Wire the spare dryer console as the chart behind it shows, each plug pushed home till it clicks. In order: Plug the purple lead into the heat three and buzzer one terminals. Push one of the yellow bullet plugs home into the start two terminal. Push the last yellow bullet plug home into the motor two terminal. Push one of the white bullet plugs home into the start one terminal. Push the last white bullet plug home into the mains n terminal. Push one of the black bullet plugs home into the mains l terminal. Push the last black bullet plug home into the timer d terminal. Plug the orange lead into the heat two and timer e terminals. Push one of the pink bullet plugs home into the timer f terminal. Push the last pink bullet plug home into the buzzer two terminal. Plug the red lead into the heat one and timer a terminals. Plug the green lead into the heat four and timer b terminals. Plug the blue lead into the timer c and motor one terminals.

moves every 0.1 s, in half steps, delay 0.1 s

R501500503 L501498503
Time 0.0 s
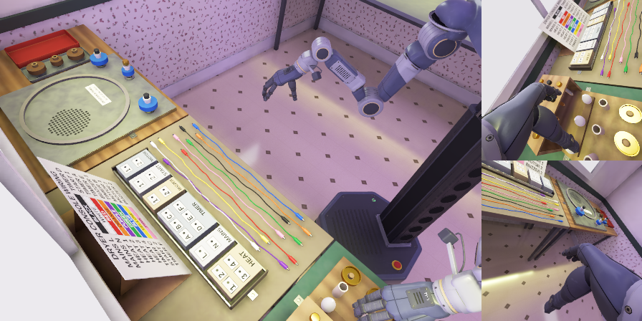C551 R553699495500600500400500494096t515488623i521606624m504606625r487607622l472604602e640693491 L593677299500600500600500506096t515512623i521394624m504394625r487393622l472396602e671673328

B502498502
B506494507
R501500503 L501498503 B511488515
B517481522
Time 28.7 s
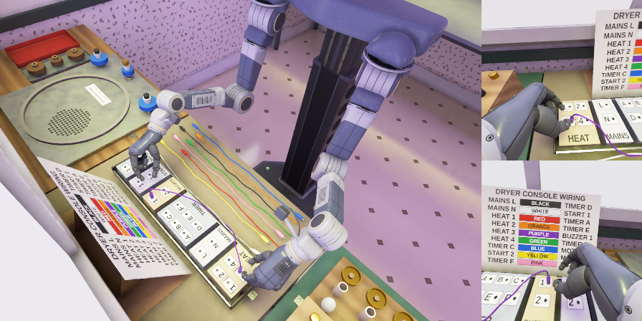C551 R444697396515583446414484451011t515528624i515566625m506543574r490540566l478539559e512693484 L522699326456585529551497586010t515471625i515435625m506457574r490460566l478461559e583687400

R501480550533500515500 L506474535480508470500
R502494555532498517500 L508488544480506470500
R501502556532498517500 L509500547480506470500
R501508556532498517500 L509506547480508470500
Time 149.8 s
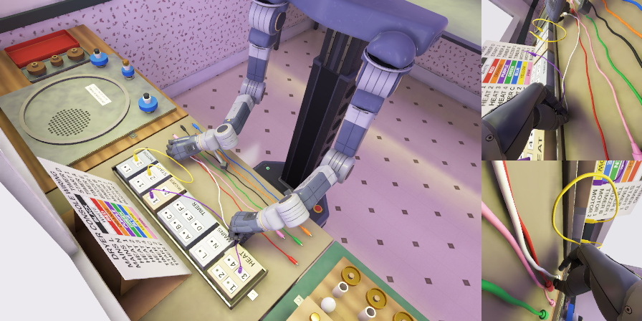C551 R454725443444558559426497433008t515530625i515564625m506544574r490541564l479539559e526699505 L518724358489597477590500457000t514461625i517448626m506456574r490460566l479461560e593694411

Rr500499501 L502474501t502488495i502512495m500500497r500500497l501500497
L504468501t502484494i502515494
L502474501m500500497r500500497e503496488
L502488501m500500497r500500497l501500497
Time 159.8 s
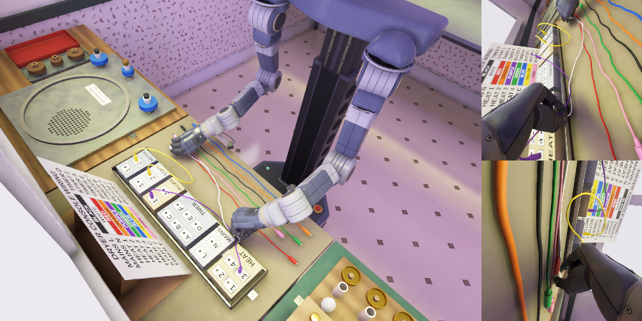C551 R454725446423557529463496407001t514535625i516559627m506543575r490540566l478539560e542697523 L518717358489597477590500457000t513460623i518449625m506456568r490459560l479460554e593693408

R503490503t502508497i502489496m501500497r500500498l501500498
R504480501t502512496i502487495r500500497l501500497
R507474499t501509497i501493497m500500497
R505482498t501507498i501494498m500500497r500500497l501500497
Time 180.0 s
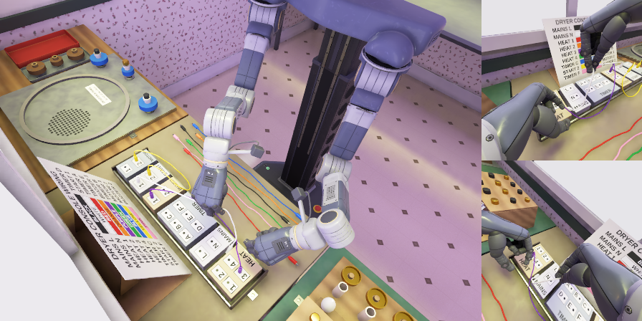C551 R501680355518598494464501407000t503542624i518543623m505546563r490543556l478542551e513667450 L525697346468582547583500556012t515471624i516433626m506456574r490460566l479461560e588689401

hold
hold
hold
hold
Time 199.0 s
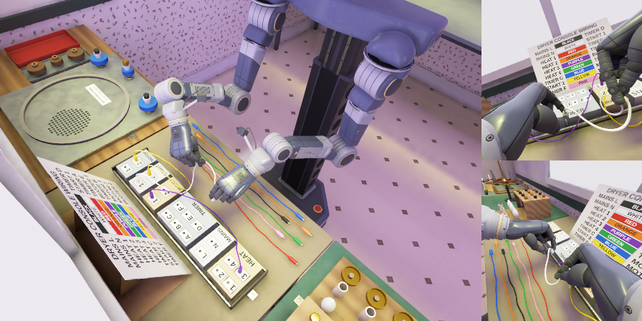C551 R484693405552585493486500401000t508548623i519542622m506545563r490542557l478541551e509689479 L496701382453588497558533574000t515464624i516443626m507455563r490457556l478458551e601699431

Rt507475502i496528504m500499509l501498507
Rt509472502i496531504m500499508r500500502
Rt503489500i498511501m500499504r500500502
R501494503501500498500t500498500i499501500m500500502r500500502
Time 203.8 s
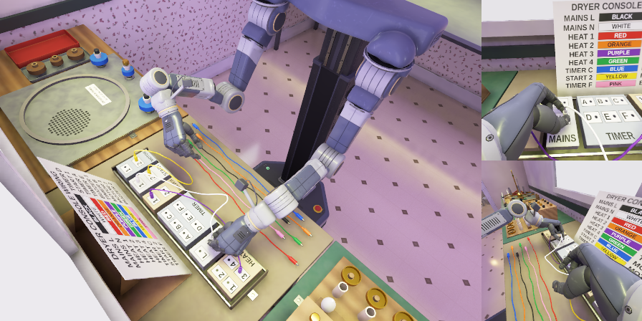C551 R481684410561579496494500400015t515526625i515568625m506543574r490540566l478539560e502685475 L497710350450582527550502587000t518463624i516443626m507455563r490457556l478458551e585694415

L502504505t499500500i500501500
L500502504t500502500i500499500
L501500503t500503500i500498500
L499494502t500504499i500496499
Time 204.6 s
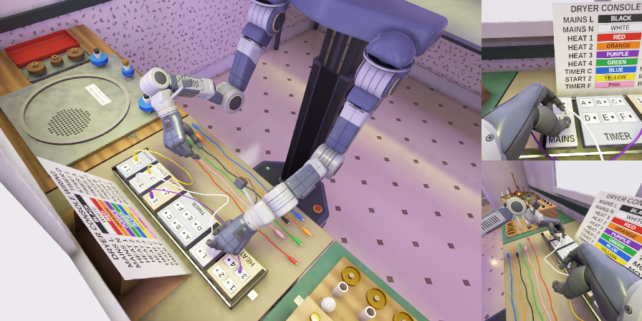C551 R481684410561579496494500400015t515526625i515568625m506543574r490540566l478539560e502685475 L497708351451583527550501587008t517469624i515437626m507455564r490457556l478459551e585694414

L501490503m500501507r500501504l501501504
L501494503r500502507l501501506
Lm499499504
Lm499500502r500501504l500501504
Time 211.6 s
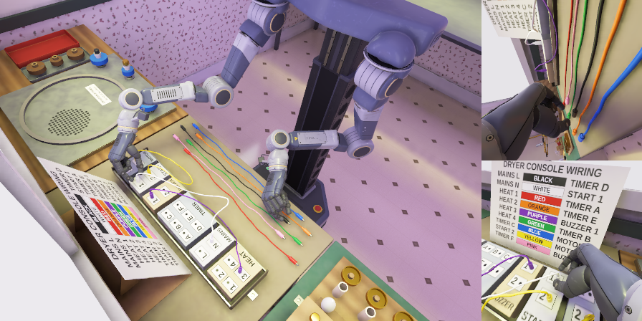C551 R431707401540585465435500424010t515529625i515565626m506543574r490540566l478539559e493680476 L552720378556558441571504571011t515471624i515435625m506456574r490460566l479461559e618698441

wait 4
L503498499
hold
L502500501
hold
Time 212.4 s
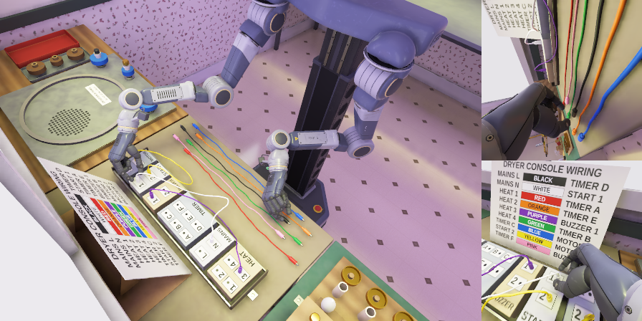C551 R431707401540585465435500424010t515529625i515565626m506543574r490540566l478539559e493680476 L552720378556558441571504571011t515471624i515435625m506456574r490460566l479461559e618698442

hold
Rt500506500i500495500
Ri501494500
R503498499t501507500i501494500
Rt501506500i501494500
Rt500505500i500494500
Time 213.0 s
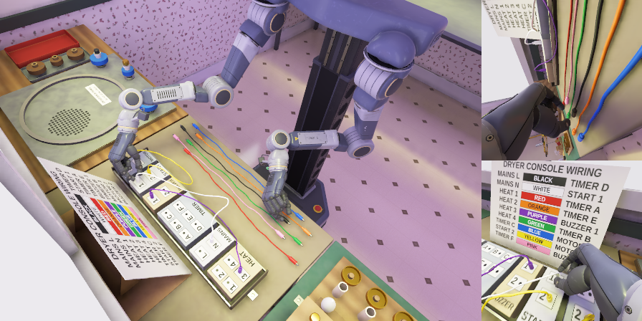C551 R431707401540585465435500424002t515535625i516560626m506543574r490540566l478539559e493680476 L552720378556558441571504571011t515471624i515435625m506456574r490460566l479461559e618698442

Ri501494500
Rt500502499i501494499
Rt501506498i501494498m500500499
Rt501511496i501491496m500500497r500500497l501500498
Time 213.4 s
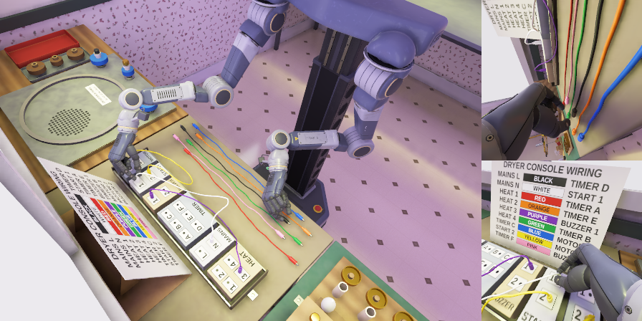C551 R431707401540585465435500424000t515537625i516556627m506543574r490540566l478539559e493680476 L552720378556558441571504571011t515471624i515435625m506456574r490460566l479461559e618698442

R504500501t501515495i502487495
Rm500500497r500500497l501501497
R502500501m500500497r500500497
Rm500500497r500500497l501500498
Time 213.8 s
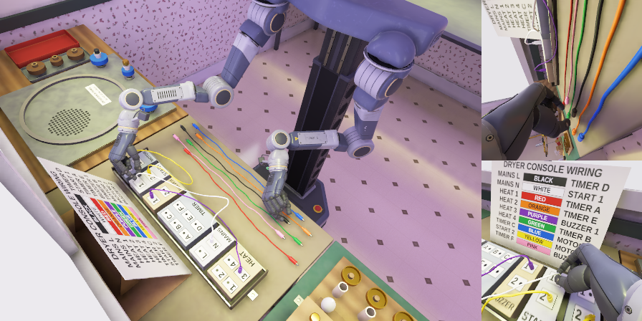C551 R431707401540585465435500424000t515539624i516555626m506543571r490540563l479540557e493680476 L552720378556558441571504571011t515471624i515435625m506456574r490460566l479461559e618698442

Rm500500497r500500497l500500498
hold
Rm500500497r500500497l500500498
hold
R502502501m500500497r500501497l500501498
R501502503
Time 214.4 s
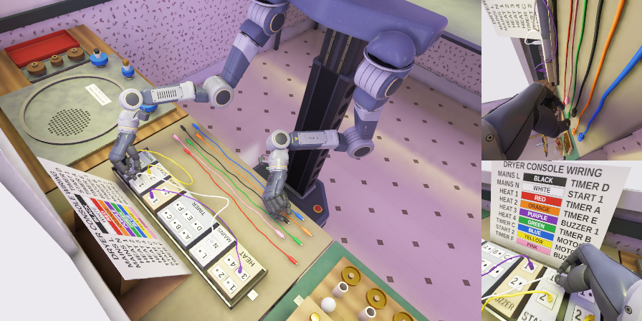C551 R431707401540585465435500424000t515538624i516555626m506544566r491540558l479540553e493680476 L552720378556558441571504571011t515471624i515435625m506456574r490460566l479461559e618698442

R500504504m500501498l500501498
R500508504
R503512503m500501498r499501499l500501499
R503516503
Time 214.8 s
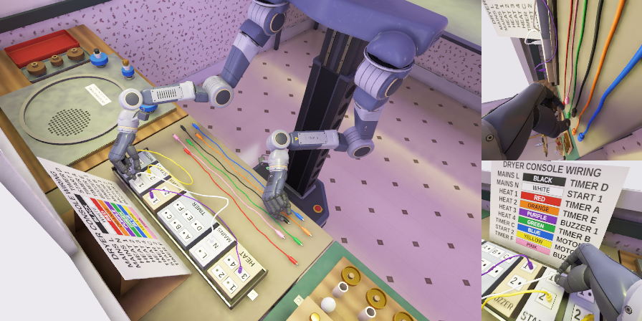C551 R431708401540585465435499424000t515538624i516555626m506544564r491541557l478541551e493680476 L552720378556558441571504571011t515471624i515435625m506456574r490460566l479461559e618698442

R505520504
R505522504r500502499
R506526502
hold
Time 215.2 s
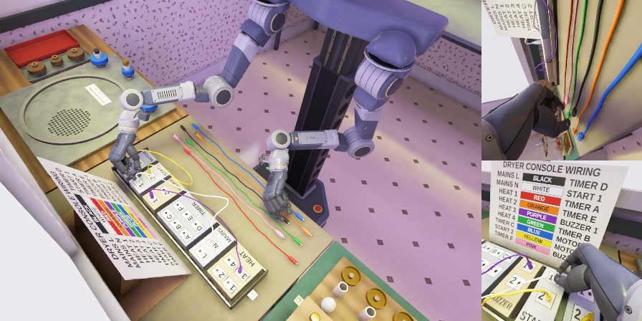C551 R431708401540585464435498424000t516539624i517555626m506545563r490543556l478542551e493680476 L552720378556558441571504571011t515471624i515435625m506456574r490460566l479461559e618698442

Rt499509497i501491497m500500501r500500501l500500501
Rm500500502r500499502l501499502
hold
R507524503m500500502r500499502
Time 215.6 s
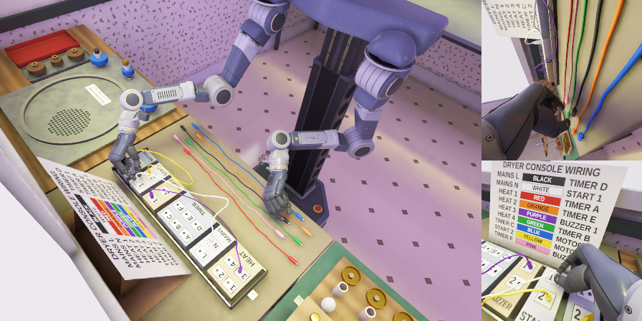C551 R431708401540584464435498424000t517538624i517555626m506545564r490543557l478541552e493680476 L552720378556558441571504571011t515471624i515435625m506456574r490460566l479461559e618698442

R506516502t499505498i500496498m500500502r500499502l500500502
R504508501502500501500t499497499i499504499m500497505r500499504l500499504
R502504501500500500500t499491500i499509500m500499504l500499503
R501500503t498491500i498510500r500497504l501498504
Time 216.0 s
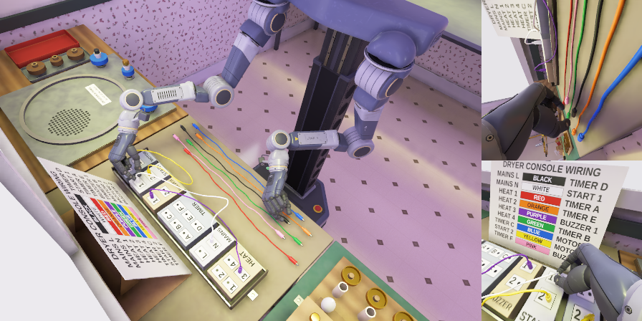C551 R431708401539585464435498424000t517537624i516556625m506543568r490541560l478540555e493680476 L552720378556558441571504571011t515471624i515435625m506456574r490460566l479461559e618698442

Rt498491500i498509500m500500502r500498504
R501492503t499497500i499504500m500500502l501499503
R499486504i500501500m500500502l500500502
R493476508m500500502r500501501
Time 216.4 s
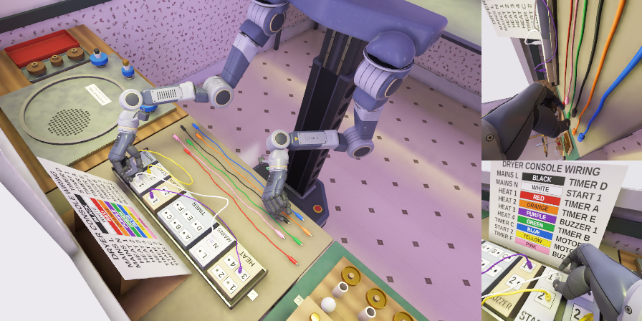C551 R430708401540584464435499424012t515528624i515566625m506543571r490539565l479538559e493680476 L552720378556558441571504571011t515471624i515435625m506456574r490460566l479461559e618698442

R488460519499500502500i500499500m500500502r500501501
R488446530501500503500m500500502
R502442538509502510500m500500502
R519448544516504519500
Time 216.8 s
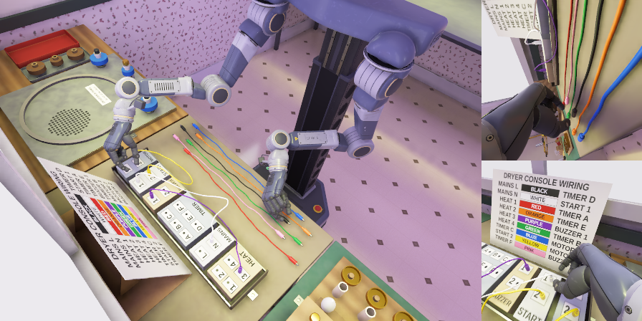C551 R428699406538586465434498425011t515528624i515565625m507543573r490540566l479539560e491679477 L552720378556558441571504571011t515471624i515435625m506456574r490460566l479461559e618698442

R532466554521504523500
R538484561524504527500m500501501
R542498562526504528500
R541506564526504526500
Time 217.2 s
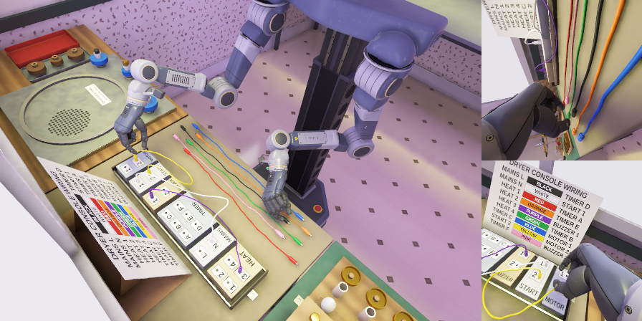C551 R434693419519596479432497427011t515528624i515565625m507543574r490540566l479539560e496685481 L552720378556558441571504571011t515471624i515435625m506456574r490460566l479461559e618698442

R539510565526504526500
R537512562526504528500
R539514563527504528500 L502498501
R539514563528504526500
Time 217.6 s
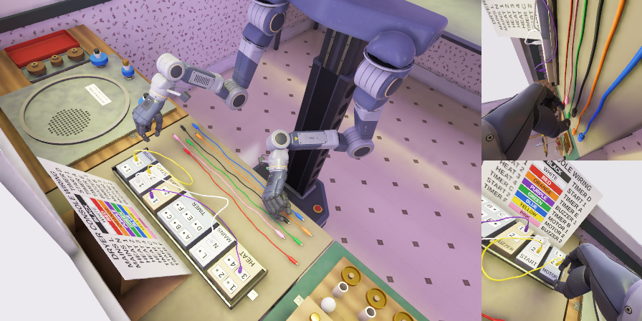C551 R441695434498600498430497429011t515528624i515565625m507544575r490540566l479539560e506692489 L552720378556558441571504571011t515471624i515435625m506456574r490460566l479461559e618698442

R537514562526506526500
R537514562526506526500
R537514562529504525500
R537516562529504525500
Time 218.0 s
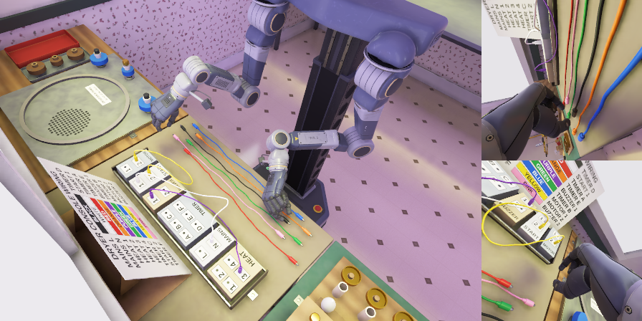C551 R449698449478596519428497431011t515528624i515565625m507544575r490540566l479539560e518698499 L552720378556558441571504571011t515471624i515435625m506456574r490460566l479461559e618698442

R537520562526506526500
R536524562526506526500
R532536556529506525500
R526548547529506525500
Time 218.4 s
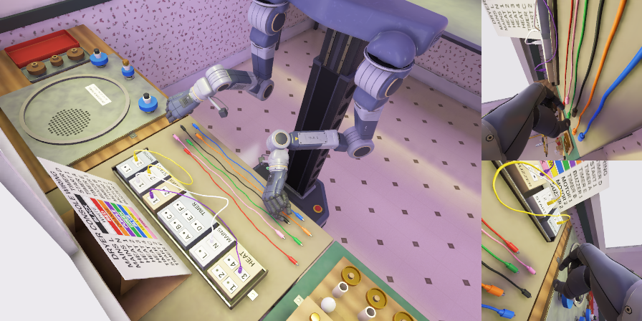C551 R456703463461584539425496434011t515528624i515565625m507544575r490540566l479539560e533699512 L552720378556558441571504571011t515471624i515435625m506456574r490460566l479461559e618698442

R521558534529506525500 L500500500
R514558523527506524500
R509550514524504520500
R507540509519504516500 L502500501499500497500
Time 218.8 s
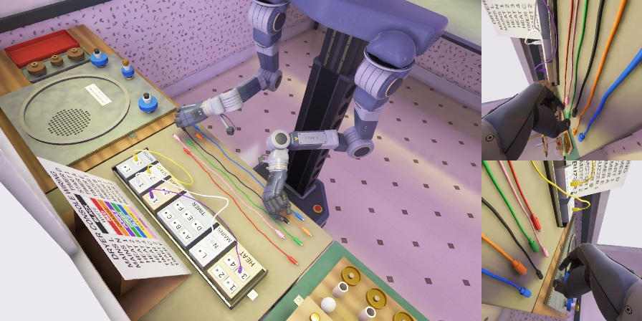C551 R460715470450565557423497436011t515528624i515565625m507544575r490540566l479539560e542697524 L552720378556558441571504571011t515471624i515435625m506456574r490460566l479461559e618698441

R504526506511502511500
R502514505505500504500 L501500503500500500500
R503506503
hold
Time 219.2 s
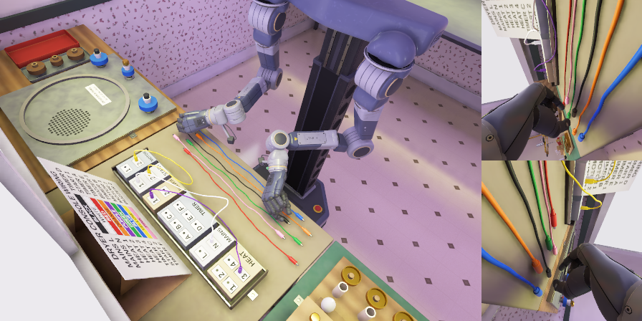C551 R460720472446557562423497437011t515528624i515565625m507544575r490540566l479539560e543697526 L552720378557557441571503571011t515471624i515435625m506456574r490460566l479461559e618698441

hold
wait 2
R501510503500502500500 L501510503
R499522502 L499520502
R499524502500502500500 L499522502
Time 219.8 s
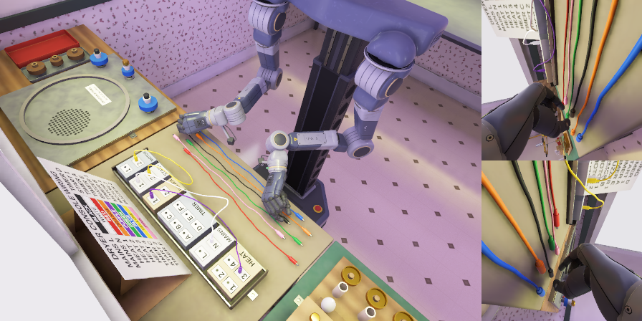C551 R460721472447557563422497437011t515528624i515565625m507544575r490540566l479539560e543697526 L552722378557557441571503571011t515471624i515435625m506456574r490460566l479461559e618698441

R502518501 L502520501
R502512501 L502514501
R502508501t500504500i500496500 L502508501t500496500i500503500
R502506501i500495500 L502508501i500504500
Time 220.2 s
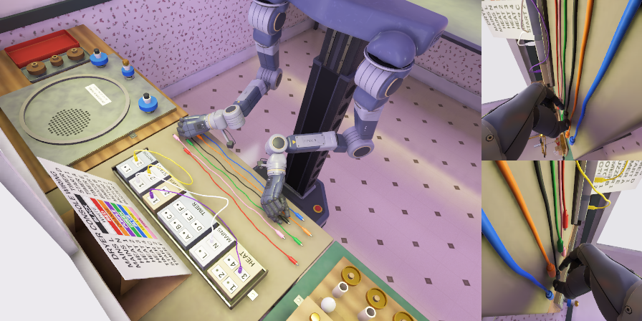C551 R460725472448557563422497438011t514528624i515565625m507544575r490540566l479539560e543697525 L552725378557557441571503571010t513471624i515435625m506456574r490460566l479461559e618698442

Rt501504500i500495500 Lt502496500
R500504500t502505500i501493500 L501506498t503495500i500504500
R500506500i501492499 Lt504494500i501505500
R502504501t501504500i501492499 L503506499t504494500i501505500
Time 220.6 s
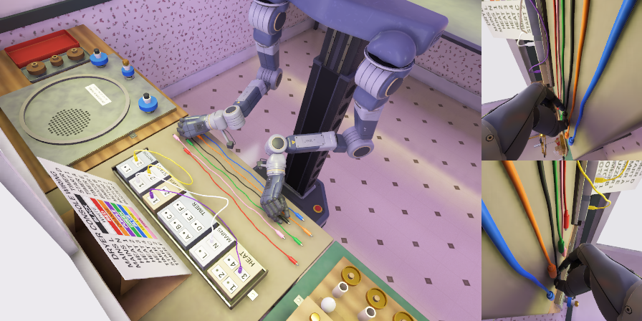C551 R460725472447557563422496438005t514533624i515561626m507544575r490540566l479539560e543697525 L551725378557557440571504571007t511469625i515438626m506456574r490460566l479461559e618698441

Rt501505500i501491499 L503504499t504493500i501506500
R504498501 L504498501t504493500i501507500
R504490501t501502499i501494498 L502492501t503492499i501508499
R503480497t502507497i502491496m500500498r500500499l500500499 L499482502t503496499i501504499
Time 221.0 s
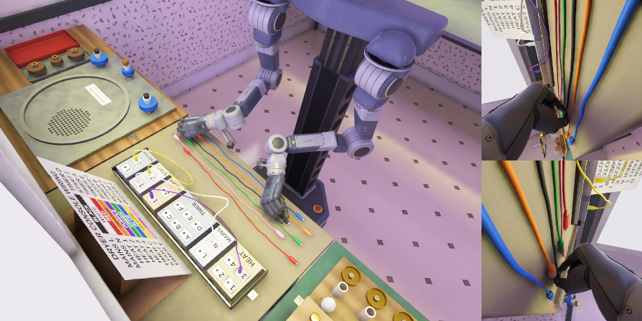C551 R460725472447557563422497438001t514535625i516557627m507544575r490540566l479539560e543697525 L552725378557557441571503571001t512465625i516442627m506456574r490460566l479461559e618698441

R504474495t502511496i502490496m500500497r500500497l501500497 L498474506t503490497i502510497m500500499r500500499
R505482498t501508498i501494498 L498480506t502486495i502514495m500500497r500500497l500500497
Rm500500497r500500497 Lt502483495i502517494l501500497
R501498503m500500497r500500497l500500497 Lm500500497r500500497
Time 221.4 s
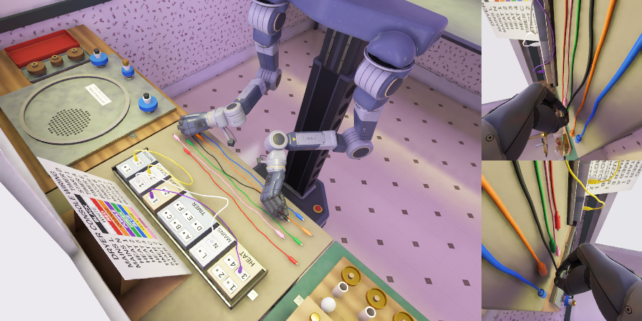C551 R461721471448557563422497438000t515535624i516557626m507544572r490540563l479539557e542697525 L551721379557557441571503571000t514464625i516443626m506456572r490460564l479461558e617698441

Rt500506498m500500497 Lt503484495m500500497r500500497l501499498
L502500501i503516494m500500497l500500498
Rm500500497r500501498l500501499 L500506500t503488496i502512496m500500497r500500497l500500498
L499514497t502491497i501509497m500500497r500500497l500500498
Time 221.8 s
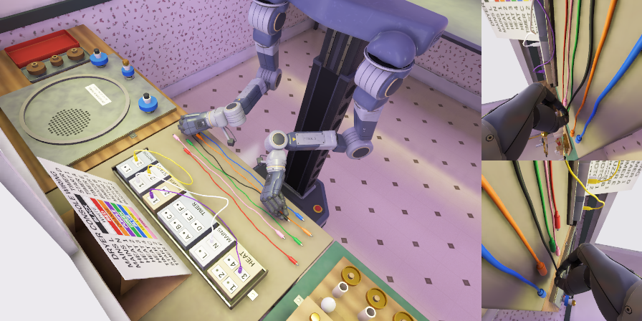C551 R461721471448557563422497438001t514535624i516557626m507544569r490540561l479539555e542697525 L551721379557557441571503571000t513463625i516444626m506456569r490460561l479460555e617698441

L499514497m500500497r500499498l500499498
Rr499501499l500501499 L500512500t502493498i501507498
Lt501497499i501502499m500500501r500500501l500500501
Lt500501500i500499500m500500502
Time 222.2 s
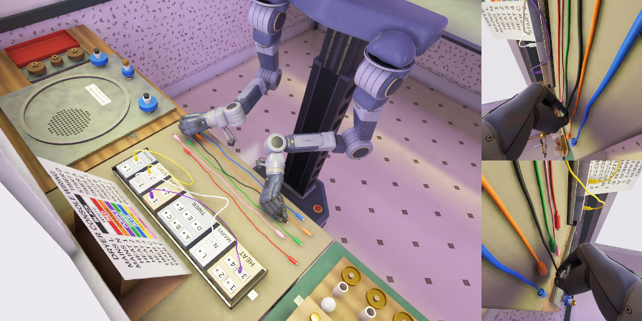C551 R461721471448557563422497438001t514535624i516557626m507544567r490541559l479540554e542697525 L550725378557557441571503571000t514464625i516444626m506456566r490459559l479459553e617698441

Lt500502500i500498500
Lt500503500i499497500
Lt500504500i499496500
Lt501506499i499492499m500500502r500500502l500501502
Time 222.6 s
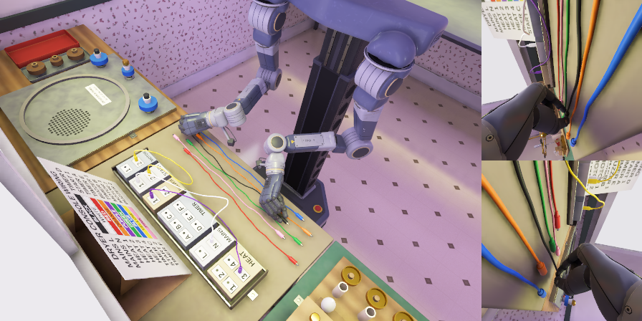C551 R461721471448557563422497438001t514535624i516557626m507544567r490541559l478541553e542697525 L550725378557557441571503571004t513467625i516441626m506456568r490460560l478460554e617698441

Li499494499r500499503l500501504
Lt501502499i500496499m500500502r500500504
Li500499500m500500502r499499503l501501502
Lt501500500m500500502r500500502l501500502
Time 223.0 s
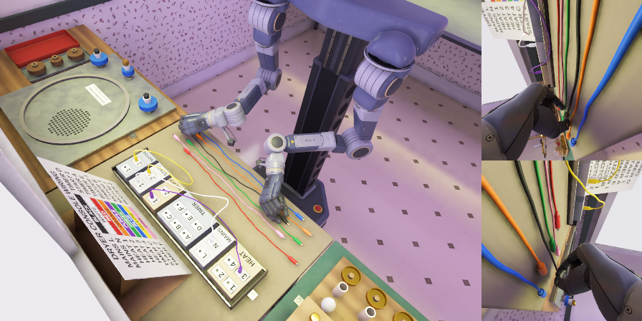C551 R461721471448557563422497438001t514535624i516557626m507544567r490541559l478541553e542697525 L550724378557557441571503571011t514471624i515435625m507456570r490460563l478461558e617698441

Lm500500502r500500502
L502498501m500500502
L502490501
L502484501m500500502
L502478501
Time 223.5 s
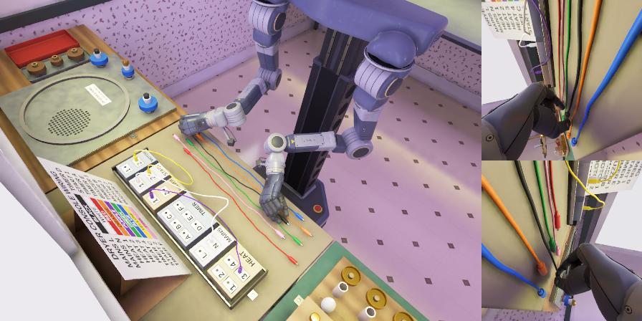C551 R461721471448557563422497438001t514535624i516557626m507544567r490541559l478541553e542697525 L551724378557557441571503571011t515472624i515435626m507456572r490460566l479461560e617698441

L502476501
L499480502
L499486502
L502492501
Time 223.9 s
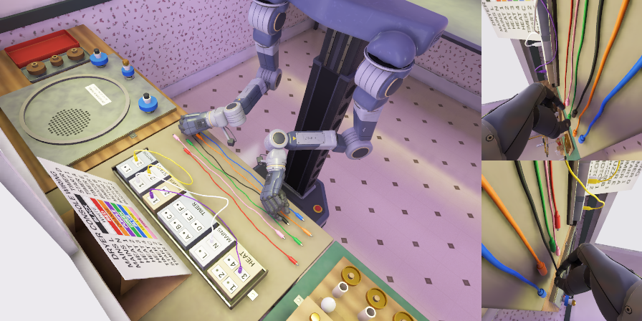C551 R461721471448557563422497438001t514535624i516557626m507544567r490541559l478541553e542697525 L550719378557557441571503571011t515472624i515435626m507456574r490460566l479461560e616699440

hold
hold
L502498501
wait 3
L506518500499506502500
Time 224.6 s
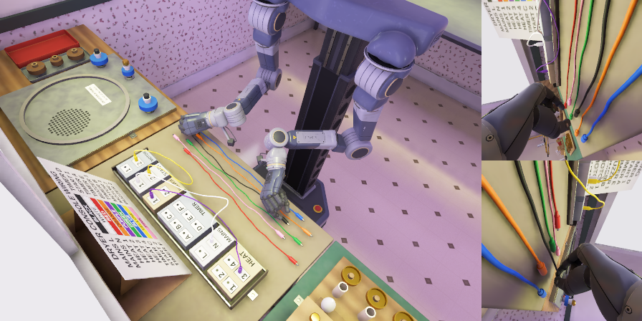C551 R461721471448557563422497438001t514535624i516557626m507544567r490541559l478541553e542697525 L550718378557557441571503571011t515472624i515435626m507456574r490460566l479461560e616699440

L511534500499512502500
L510530502500512500500
L504522501500508500500
L500514500500504500500
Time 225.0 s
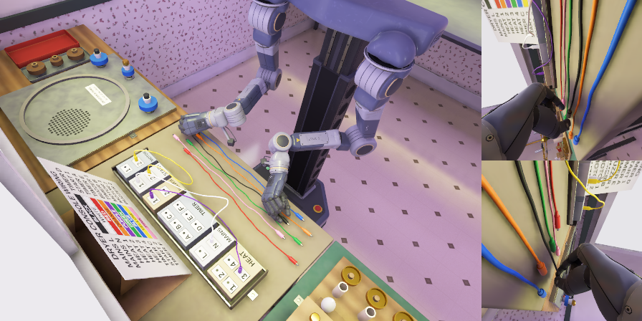C551 R461721471448557563422497438001t514535624i516557626m507544567r490541559l478541553e542697525 L552723378552557437575504566011t515472624i515435626m507456574r490460566l479461560e621697444

L502508501t500497500i500505500
L502506501t501496500
L502506501i500506500
Lt502496500i501506500
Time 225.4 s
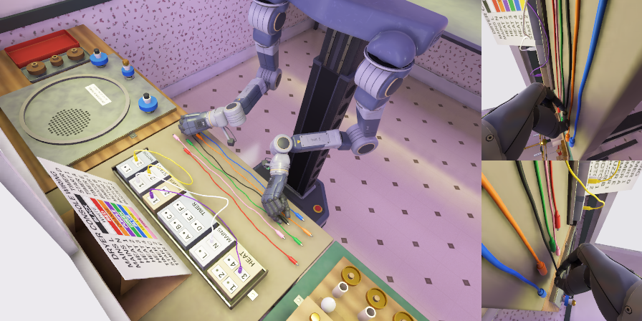C551 R461721471448557563422497438001t514535624i516557626m507544567r490541559l478541553e542697525 L552725378551557436576503565009t513471624i515438626m507456574r490460566l479461560e622697444

L502506501t502495500i501507499
Li501508499
L502504501t502495500i501509499
L502498501t502495500
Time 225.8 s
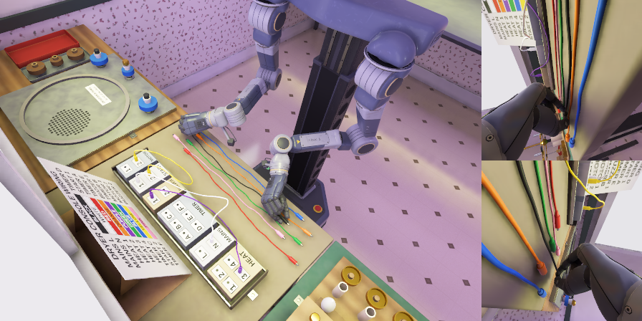C551 R461721471448557563422497438001t514535624i516557626m507544567r490541559l478541553e542697525 L551725378551557436576504564005t513468624i515440626m507456574r490460566l479461560e622697444

L503492503t502494500i501509498
L500480504t502496499
R502498501 L498474506t502490497i502512496m500501499r500500498l500500498
L499482504m500500497r500500497l500500497
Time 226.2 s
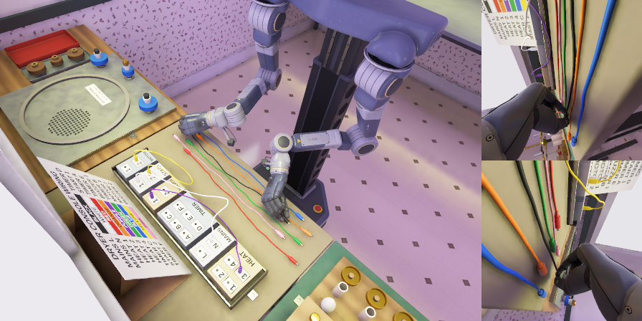C551 R461721471448557563422497438001t514535624i516557626m507544567r490541559l478541553e542697525 L551723379551557436576503564002t514467625i516445626m507456574r490460566l479461560e621697444

Lt502491497i502510497
Lm500500497r500500497l501500497
L502498501m500500497r500500497
R502498501498500499500t502508498m500500499r500501500 L500496500t501490498m500500497l500499498
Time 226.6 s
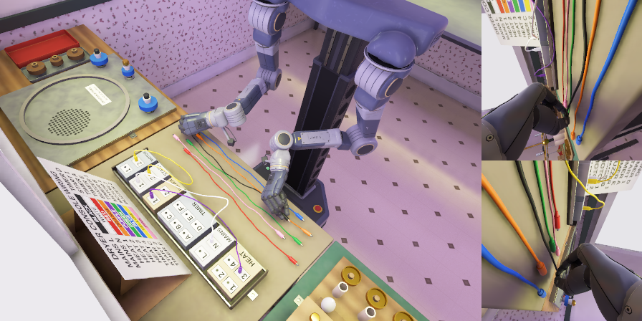C551 R461721471448557563422497438001t514535624i516557626m507544567r490541559l478541553e542697525 L551721379551557436576503564001t514467625i517446626m507456571r490460563l479461557e621697444

R502486494493502495500i501493498 L498488499506500507500i501510497m500500497r500499497l500499498
R503472486488502491500r500501499 L495476496513502512500m500500497
R505450472481502484500t501508498m500500499l500500499 L489458489520502515500t502490497m500500497l500499498
R508432458474502479500 L481444484527500519500t502489497r499499498
